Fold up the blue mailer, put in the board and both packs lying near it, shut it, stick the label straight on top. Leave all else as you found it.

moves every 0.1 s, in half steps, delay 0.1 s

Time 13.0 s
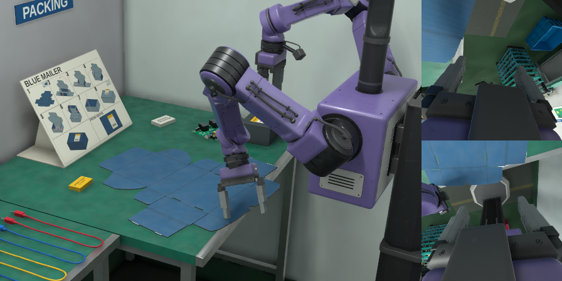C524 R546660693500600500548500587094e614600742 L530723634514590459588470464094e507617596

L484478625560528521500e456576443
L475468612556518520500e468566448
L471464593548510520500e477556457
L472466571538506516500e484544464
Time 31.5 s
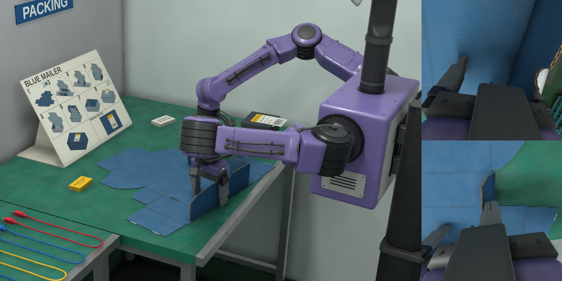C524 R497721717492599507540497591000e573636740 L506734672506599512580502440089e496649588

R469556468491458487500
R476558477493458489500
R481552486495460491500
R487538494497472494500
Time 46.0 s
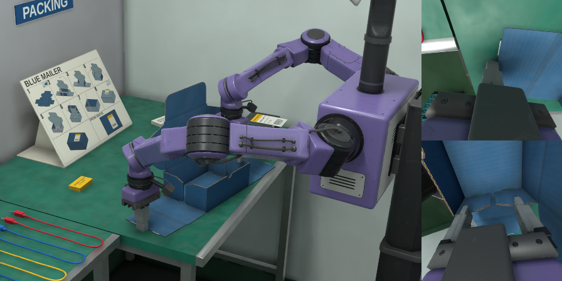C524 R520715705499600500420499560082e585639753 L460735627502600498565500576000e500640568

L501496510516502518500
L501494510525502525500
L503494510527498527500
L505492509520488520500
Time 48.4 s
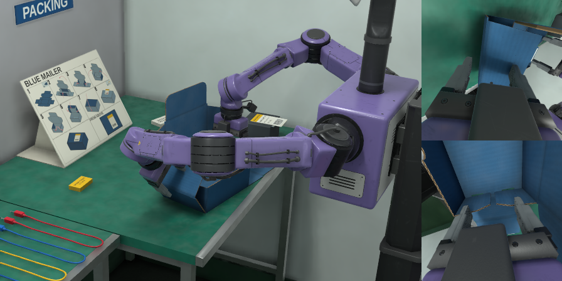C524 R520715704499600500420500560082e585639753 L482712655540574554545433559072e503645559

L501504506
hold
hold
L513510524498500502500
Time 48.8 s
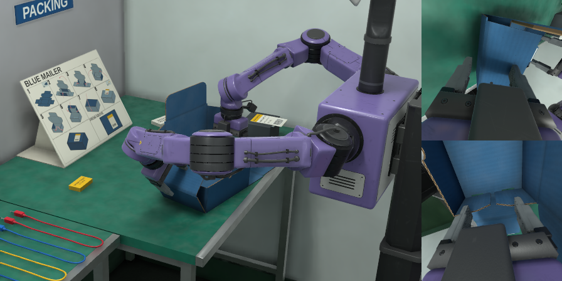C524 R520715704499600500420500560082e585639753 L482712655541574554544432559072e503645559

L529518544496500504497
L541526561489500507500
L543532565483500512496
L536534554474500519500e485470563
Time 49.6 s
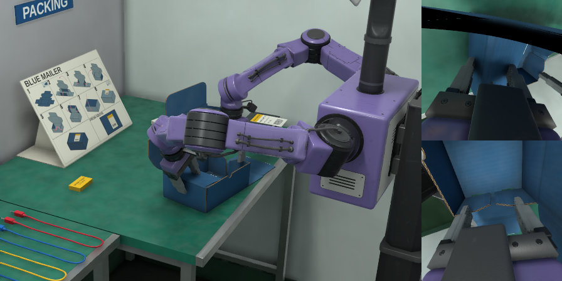C524 R520715704499600500420499560082e585639753 L491720667527589536554455571056e499636575

L496536504460500530494
L494538501460500530500
L494540499460500530490
L491542495460500530500
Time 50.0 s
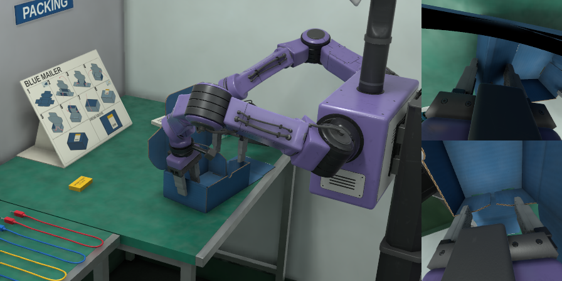C524 R520715704499600500420499560082e585639753 L490724666511598515559481578042e501627589

L491544495463500528490e518478593
L485540490471500521487
L489536493483500512490
L491526493494500503490
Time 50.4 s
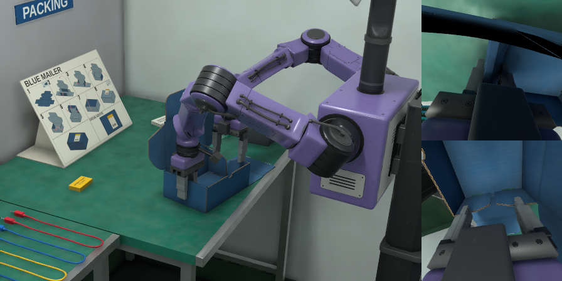C524 R520715704499600500420499560082e585639753 L489728665499600500560501580030e503624600

L489520493496500502490
L489514491496500502490
L489508491494500503490
L489504491494500503490
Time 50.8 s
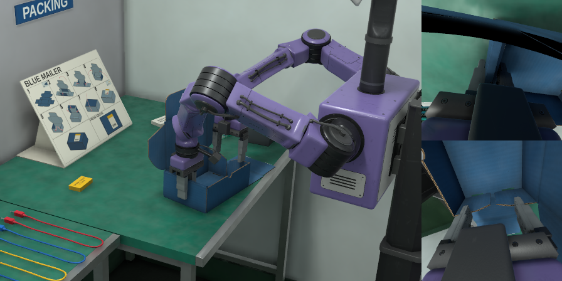C524 R520715705499600499420499560082e585639753 L488728664500600502560498580023e503624597

L489502491494500503490
L491506495496500502490
L494508497498500500492
L496510500498500500493
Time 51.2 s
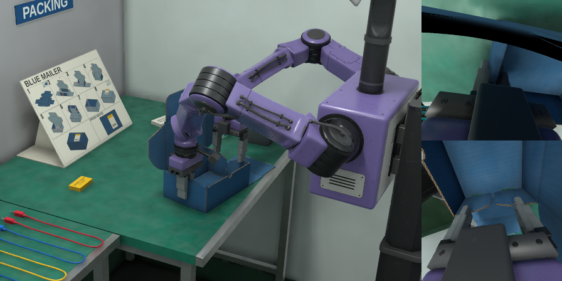C524 R520715705499600500420500560082e586639753 L488728663500600502560499580014e503624597

L496510500498500500493
L496510500498500500493
hold
hold
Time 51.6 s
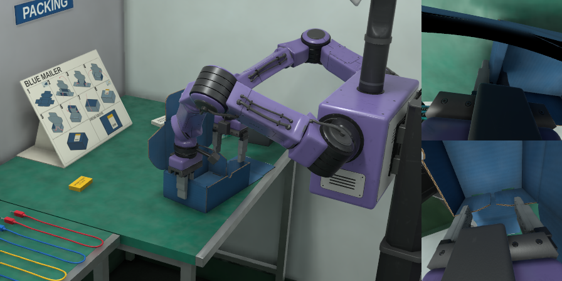C524 R520715705499600500420500560082e585639753 L488728663500600501560500580013e503624597

L496524502500500498507
L496538502
L498546502
L498548502
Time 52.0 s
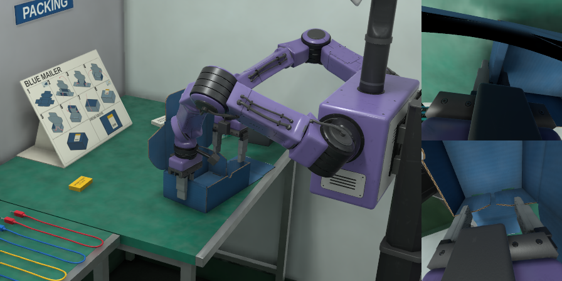C524 R520715705499600500420500560082e585639753 L487730663499600501560500580014e503625598

hold
L498532502
hold
hold
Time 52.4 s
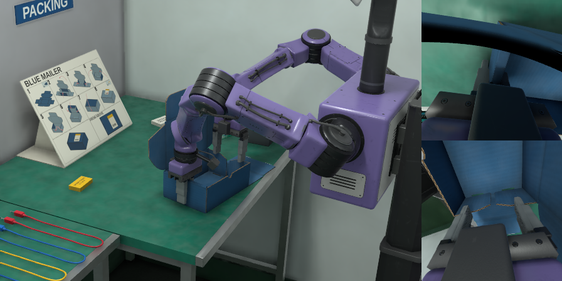C524 R520715705499600500420500560081e585639753 L487732663499600501560500580014e503626599

hold
hold
R502492504502502498500 L498518502
R503464506502504498460e512482503 L498516502
R505454513502516500460e518472504
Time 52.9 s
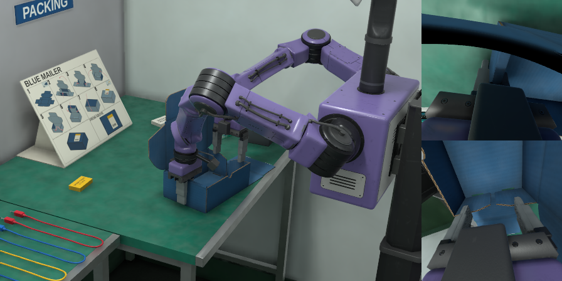C524 R521714705500600500421500561068e586638753 L487733663499600501560500580014e503626599

R508456519500528500460 L500512500
R511478523500540500460
R515496528500546500460
R515504528500548500488
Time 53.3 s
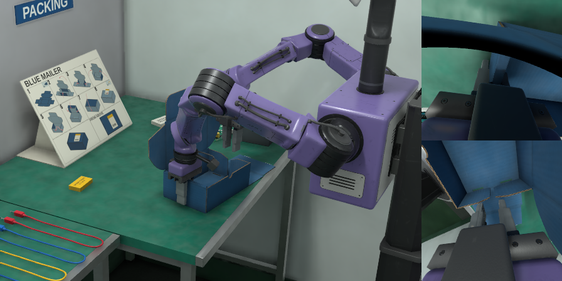C524 R522709707500600500430500572000e590634754 L487733663499600501560500580013e503626599

R517506530500548500500e525492513
R518510532500550498500
R520512535500550498500
R524518539500550498500
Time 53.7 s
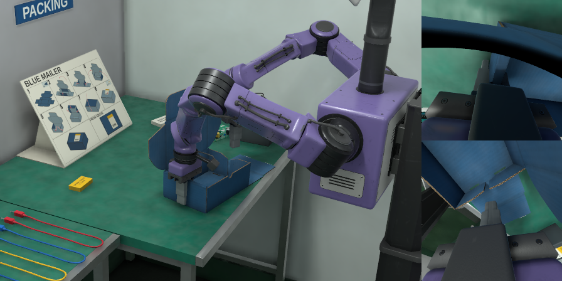C524 R525709712500600500452499588000e593632756 L487733663499600501560500580013e503626599

R527524543500550498500
R533530548500550498500e540506523
R534534552498550498500
R538536553498550498500
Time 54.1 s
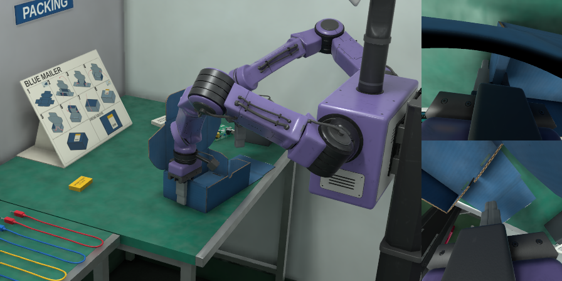C524 R530713719500600501477500597000e599632759 L487733663499600501560500580013e502626599

R538538555500550498500
R538538555500550498500
R538538555500550498500e546516521
R538538555500550498500
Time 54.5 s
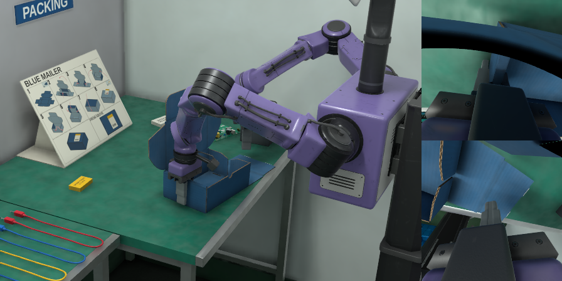C524 R536718727501600500505500600000e606634762 L487733663499600501560500580013e502626599

R540538555500550498500
R538538555500550498500
R538538555500550498500
R538538555498550496500
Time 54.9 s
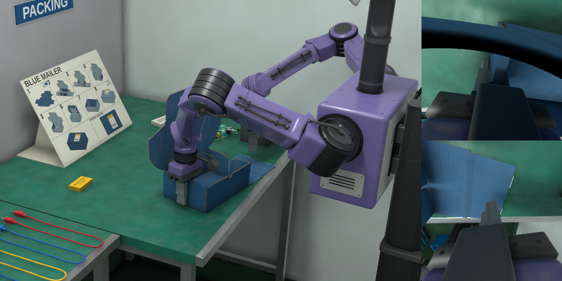C524 R543724735502600499532500595000e613636765 L487733663499600501560500580013e502626599

R536538552500546496500
R526528539500534498500
Re519512506
hold
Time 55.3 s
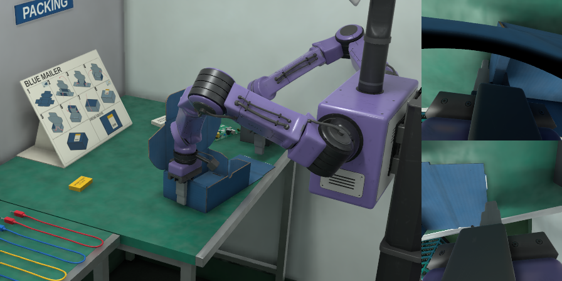C524 R548729743503600498553500585000e618638766 L487733663499600501560500580013e502626599

R500502502
hold
hold
hold
hold
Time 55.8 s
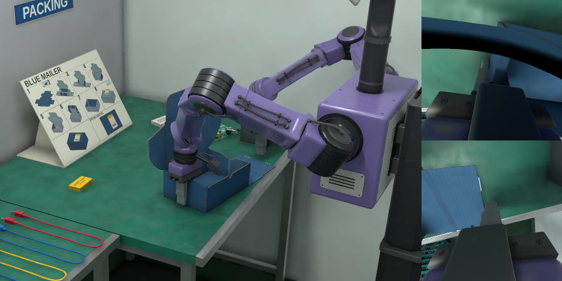C524 R548730743503600499554500584000e619639767 L487733663499600501560500580013e502626599

R498502502
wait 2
R496512502
R496522500
R496532500
R494532497
R491524491
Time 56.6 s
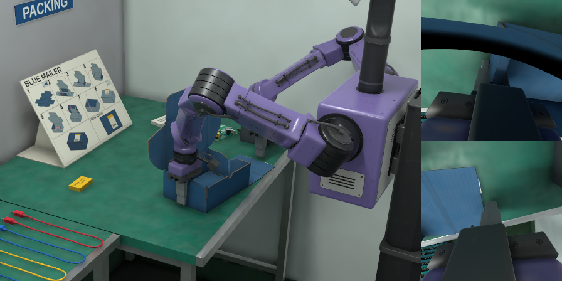C524 R548733743503600499554499584000e617640767 L487733663499600501560500580013e502626599

R488514485
R488504485
R491498491500500502500
R494498495505500511500
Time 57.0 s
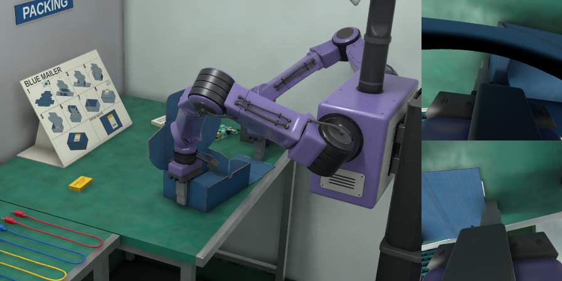C524 R547735742503600499554499584000e615640766 L487733663499600501560500580013e502626599

R494496495512500521500
R494494495519500530500e540504507
R494492495520502533500 L500510500
R495490493515512524500
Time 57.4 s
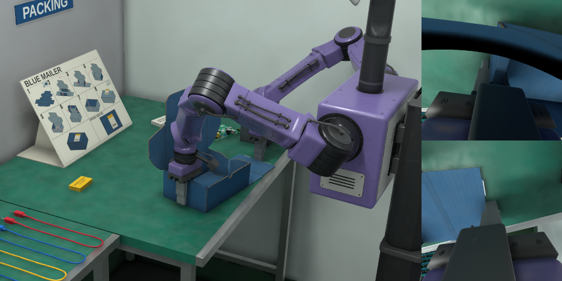C524 R547734742491599508555499584000e619640767 L487733663499600501560500580013e502626599

R495488493506524515500
R495484493499522508500
R494482495491514507500
R493484495479502510500
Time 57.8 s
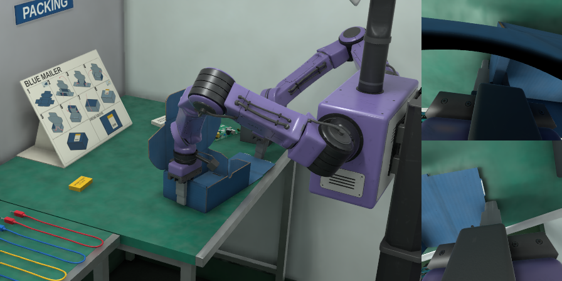C524 R547732741486598512563500578000e622639767 L487733663499600501560500580013e502626599

R493488493466494512500
R491490493456490515500
R489486489452490515500 L500510500
R484468482450490510500
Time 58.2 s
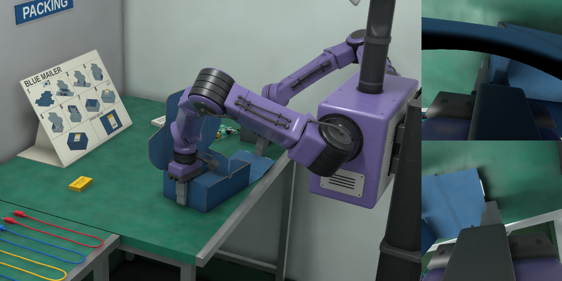C524 R546731741480598495560516578000e631643768 L487733663499600501560500580013e502626599

R477450473453492507510
R466434460456492511508e512508499
R456428443460494518518e510510501
R449434436461498524500 Le496510498
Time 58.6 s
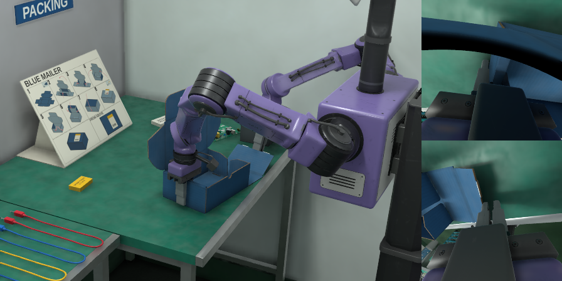C524 R544723737476593471556538574006e634645768 L487733663499600500560500580013e502626599

R447440434459500527540
R444452429463500526531
R438462423467500522518
R435480416478500516500 L502510504
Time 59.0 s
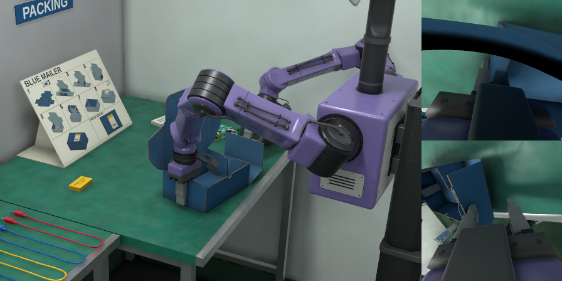C524 R536714726464581453548559564070e633647768 L487733663499600500560500580013e502626598

R435492416487500511500
R453502438
R472502465
hold
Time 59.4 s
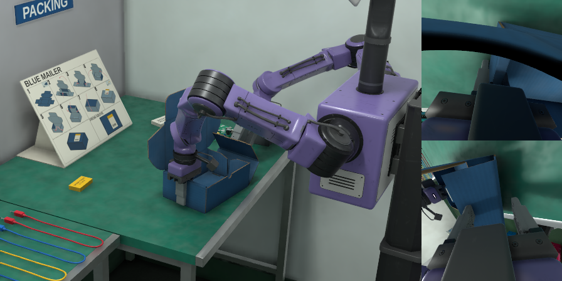C524 R526712714460575447545567560072e624645768 L487733663499600500560500580013e502626599

hold
hold
R482510478502500498500
R467518458504500496497
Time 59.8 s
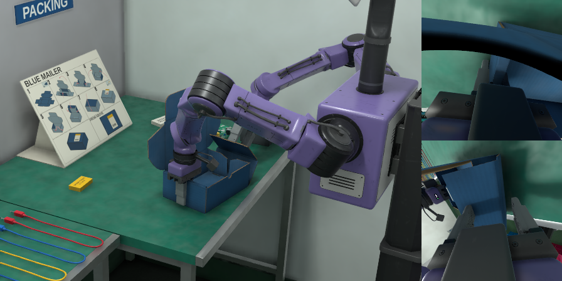C524 R526712713459574447545567559072e623645768 L487733663499600500560500580013e502626599

R454526440511500491500
R452530440518500486497
R461534451524498481500e390452459
R472534467531500477496e399448452
